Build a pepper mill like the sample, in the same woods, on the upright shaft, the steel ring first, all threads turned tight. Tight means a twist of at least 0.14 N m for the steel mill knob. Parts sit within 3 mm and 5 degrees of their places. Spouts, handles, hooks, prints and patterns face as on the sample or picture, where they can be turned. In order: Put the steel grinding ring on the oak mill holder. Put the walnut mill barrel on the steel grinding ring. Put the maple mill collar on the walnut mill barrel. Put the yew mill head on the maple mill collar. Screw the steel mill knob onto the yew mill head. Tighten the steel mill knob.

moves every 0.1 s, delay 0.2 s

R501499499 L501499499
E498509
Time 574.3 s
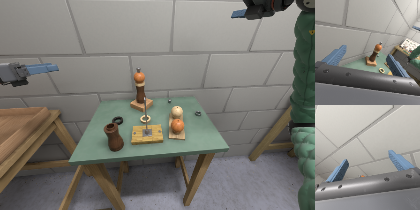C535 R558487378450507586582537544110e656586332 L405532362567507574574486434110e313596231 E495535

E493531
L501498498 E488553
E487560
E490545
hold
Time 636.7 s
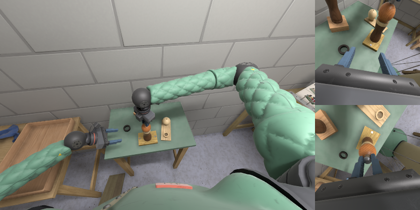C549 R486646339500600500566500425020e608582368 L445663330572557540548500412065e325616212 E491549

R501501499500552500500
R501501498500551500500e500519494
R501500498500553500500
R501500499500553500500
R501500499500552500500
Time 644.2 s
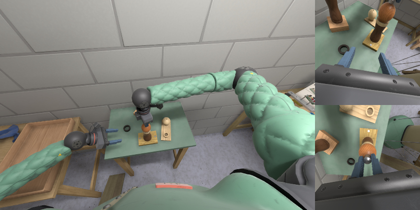C549 R486646339500600501536500407020e608586367 L445663330572557540548500412065e325616212 E491549

R501499499500555500500
R502499499499556500500e501520492
R502499499500555501500
R501499499500555501500
R501499499500555500500
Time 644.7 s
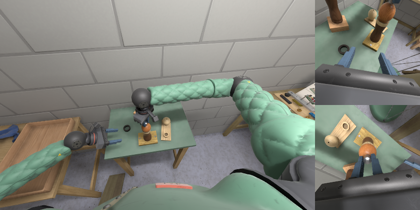C549 R486646339501600500438500421020e609597363 L445663330572557540548500412065e325616212 E491549

R501499499500554500500
R501499498500555500500e498522490
R501499498500556500500
R501500499500555500500
R501500499500554500500
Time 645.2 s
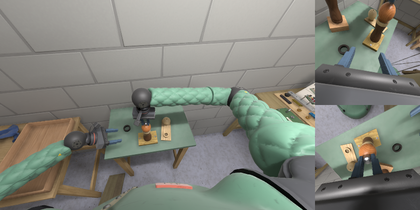C549 R486646339501600500401501512020e609610357 L445663330572557540548500412065e325616212 E491549

R501500499501555500500e495526486
R501500499501551500500
R501500499500533500500
R501500499500512501500
hold
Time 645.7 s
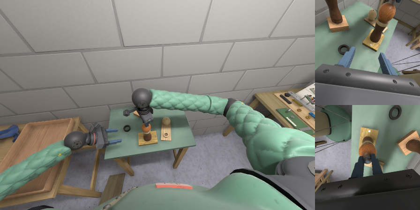C549 R486647340500600500453500588020e607623350 L445663330572557540548500412065e325616213 E491549

hold
R501500499500499500510
R501500499500499500508
hold
hold
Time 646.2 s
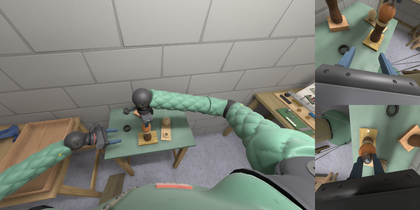C549 R486647340500600499457501590030e606625349 L445663330572557540548500412065e325616213 E491549

R501498498500496500500
R501498499500477500500e501485510
R501498499500457500500
R501498500500448501500
R501499499500445501500e503473515
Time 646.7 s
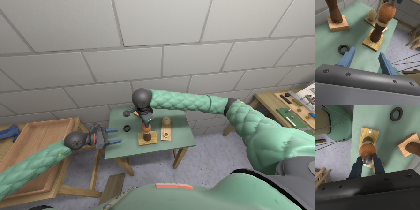C549 R486647340501600500437501578028e607623351 L445663330572557540548500412065e325616213 E491549

R501499499500444500500
R501498499500445500500
R502498499500445500500
R502499499500444500500e501474512
R501499499500445500500
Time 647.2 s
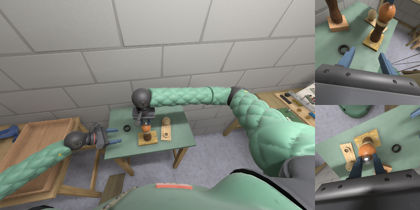C549 R486647339500600500401500488028e608609358 L445663330572557540548500412065e325616212 E491549

R501498499500445500500
R501498499499446500500
R501499499499445500500
R501499499500444500500e498478509
R501499499500444501500
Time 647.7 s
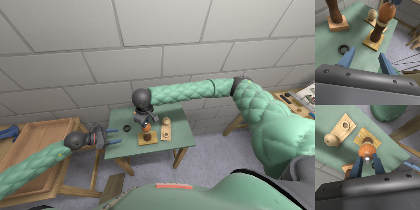C549 R486647339500600500458500409028e609597363 L445663330572557540548500412065e325616212 E491549

R501498499500445500500
R502498499500445500500
R501498499500444500500e496478508
R501499499500445500500
R501499499500445500500
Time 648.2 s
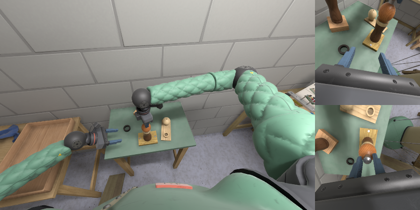C549 R486647339500600500556500417028e608586367 L445663330572557540548500412065e325616212 E491549

R501499499500445500500
R502498499500446500500e495481505
R502498499500446500500
R501498499500445501500
R501499498500445500500
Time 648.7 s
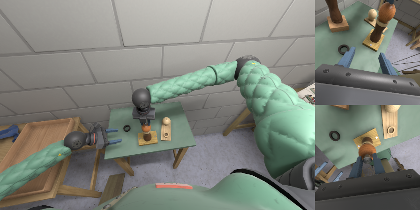C549 R486647339500600500600500505028e606575370 L445663330572557540548500412065e325616212 E491549

R501499499500444500500e493480505
R501499499500444500500
R501498499500445500500
R501498499500449500500
R502499499499468500500
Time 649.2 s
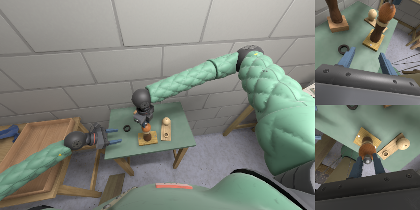C549 R486647339500600500548500588028e604565373 L445663330572557540548500412065e325616212 E491549

hold
R501499499500498500500
R501499499500500500471
hold
hold
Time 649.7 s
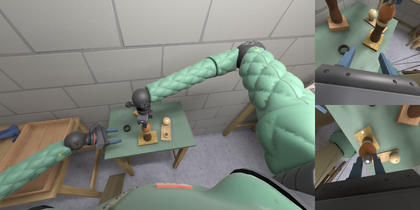C549 R486647339500600500510500599028e603561373 L446663330572557540548500412065e325616212 E491549

hold
hold
hold
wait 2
R501499499501504500500
R501499499501523500500
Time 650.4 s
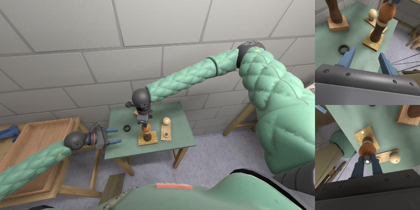C549 R486647339500600499511501599020e603561373 L446663330572557540548500412065e325616212 E491549

R501499499501543500500
R502499500500553500500e504516497
R502499500500554500500
R501499499501555500500
R501499498501554500500
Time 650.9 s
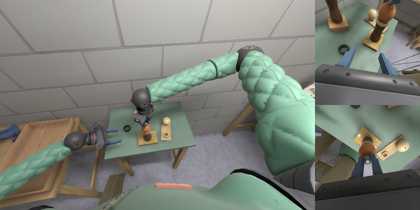C549 R486647339500600499560501580020e605565372 L446663330572557540548500412065e326616212 E491549

R501499499501556500500
R501499499500555500500e501518496
R501499499500555500500
R501499499500556500500
R501499499500555500500
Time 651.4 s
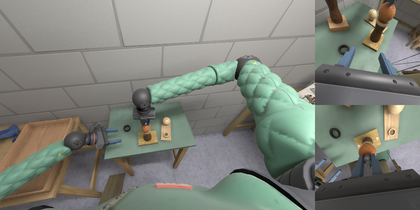C549 R486647339500600500600501491020e607575370 L445663330572557540548500412065e325616212 E491549

R502499499499555500500e501520494
R502499499499555500500
R501499498500555500500
R501499498500555500500
R501499499499554500500e500520493
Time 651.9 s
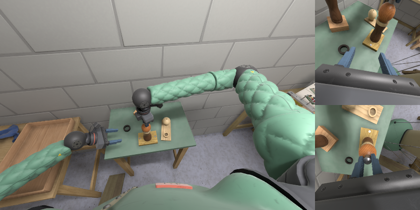C549 R486647339500600500544500410020e609586367 L446663330572557540548500412065e325616212 E491549

R501499499499555500500
R501499498500556500500
R501499498500555501500e500522491
R501499499500555501500
R501499499500556501500
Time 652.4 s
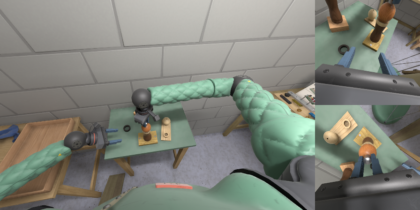C549 R486647339501600500446501416020e609597363 L445663330572557540548500412065e325616212 E491549

R501499499500556500500e499523490
R501499499500555500500
R501499499500556501500
R501499499500555501500e497525487
R501499499500554500500
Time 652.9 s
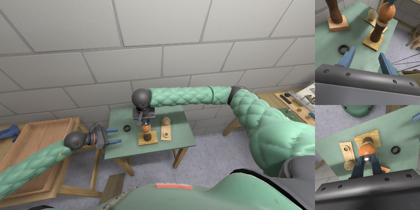C549 R486647339501600500400501502020e609610358 L445663330572557540548500412065e325616212 E491549

R501499499500554500500
R501499498500552500500e495524487
R501499498500533500500
R501499499500512500500
hold
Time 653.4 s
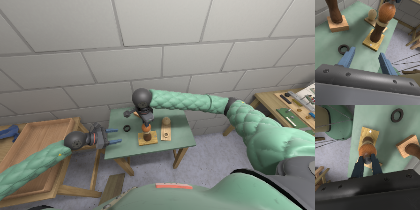C549 R486647339500600499448501586020e607623350 L445663330572557540548500412065e325616212 E491549

hold
R501499499500500500510
R501499499500500500508
hold
hold
R502499499501496500500
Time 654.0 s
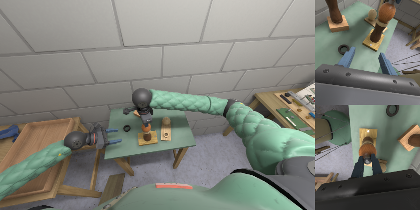C549 R486647339500600499458501591024e607624350 L445663330572557540548500412065e325616213 E491549

R502499499501477500500
R501499499500457501500
R501499499499447501500e503473515
R501498499500444500500
R501498499500445500500
